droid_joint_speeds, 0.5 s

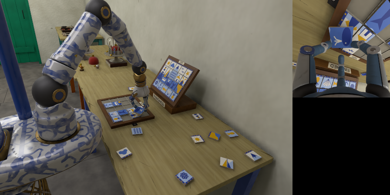R joints -29 38 -9 110 17 23 -86, 505 184 67, 15 9 -99, -5 100 8, 48, tips 0 -36 147, 31 18 147, -21 12 144. Torso joints 584. Base. Camera 91 -673 626, 40 79 -47, 90 -43 4

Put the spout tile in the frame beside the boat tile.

[-0.03, -0.04, 0.34, 0.10, -0.18, -0.05, -0.60, 0.77, 0.000, 0.000, 0.000, 0.000, 0.000, 0.000, 0.000, 0.000, 0.000, 0.002, 0.000, 0.000, 0.000]
